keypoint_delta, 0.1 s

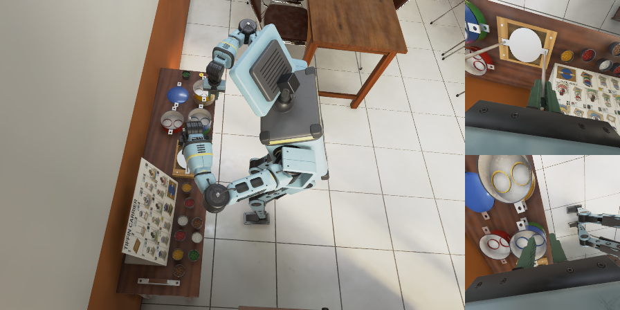R 33 1389 1093, 0 100 0, 100 0 -4, 28. L -89 1340 723, -18 98 1, -5 0 -100, 8. Base. Camera 1586, 9 88 47, 100 -10 0

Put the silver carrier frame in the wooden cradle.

R500500500 L501506499500501511500500495 B500500500
